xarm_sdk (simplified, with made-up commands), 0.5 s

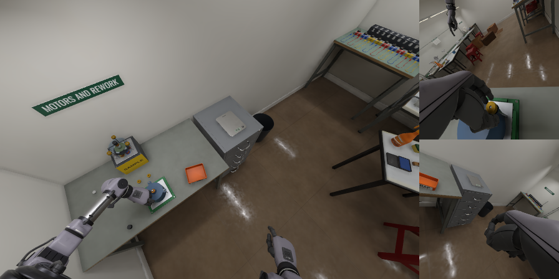R 231 -250 246, 0 0 -100, 100 0 0, 0, tips 32 78 94, 26 110 121, 5 41 64, -11 37 59, -27 36 54. L 219 401 105, 1 0 -100, -4 100 0, 31, tips 15 -23 125, 23 -70 125, 5 -70 125, -11 -40 66, -27 -38 59. Base. Camera 223 21 1019, 47 16 -87, 31 -95 0
right.set_servo_cartesian([231.1, -249.9, 246.3, -180.0, 0.2, 90.1])
right.set_gripper_position(0)
right.move_thumb(32.5, 78.2, 94.3)
right.move_index(26.5, 110.1, 121.2)
right.move_middle(5.0, 40.7, 63.7)
right.move_ring(-11.2, 37.4, 58.7)
right.move_little(-26.9, 36.3, 54.3)
left.set_servo_cartesian([219.1, 401.5, 105.3, 179.8, 0.8, -177.7])
left.set_gripper_position(278)
left.move_thumb(14.6, -23.5, 124.7)
left.move_index(22.5, -70.0, 125.1)
left.move_middle(5.0, -69.7, 125.2)
left.move_ring(-11.3, -40.1, 65.9)
left.move_little(-27.1, -37.7, 59.0)
base.move(0.0, 0.0, 0.0)

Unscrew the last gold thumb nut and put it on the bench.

right.set_servo_cartesian([231.1, -250.3, 246.4, -179.9, 0.1, 90.1])
right.move_thumb(32.4, 78.1, 94.3)
right.move_index(26.5, 110.0, 120.8)
right.move_middle(5.0, 40.1, 64.1)
right.move_ring(-11.1, 37.9, 58.4)
right.move_little(-26.6, 36.3, 54.2)
left.set_servo_cartesian([219.7, 403.1, 105.8, 180.0, -0.4, -239.7])
left.set_gripper_position(282)
left.move_thumb(14.7, -23.6, 124.7)
left.move_index(22.3, -70.5, 126.0)
left.move_middle(5.0, -69.5, 125.2)
left.move_ring(-11.4, -40.1, 66.0)
left.move_little(-27.4, -38.0, 58.9)
